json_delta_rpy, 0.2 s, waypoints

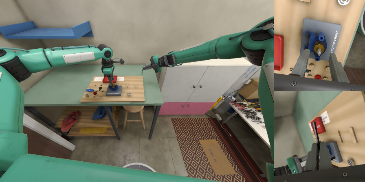R 761 20 178, 21 84 -50, -11 -48 -87, 4. L 643 249 124, 0 0 -100, -99 -12 0, 39. Camera 138 10 535, 71 8 -70, 11 -99 0

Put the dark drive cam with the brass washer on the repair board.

{"right": {"position": {"x": 0.1, "y": 0.1, "z": -0.1}, "grip": 0.00}, "left": {"position": {"x": 0.3, "y": 0.0, "z": -20.3}, "rotation": {"roll": 0.0, "pitch": -0.1, "yaw": 0.0}, "grip": 0.35}}
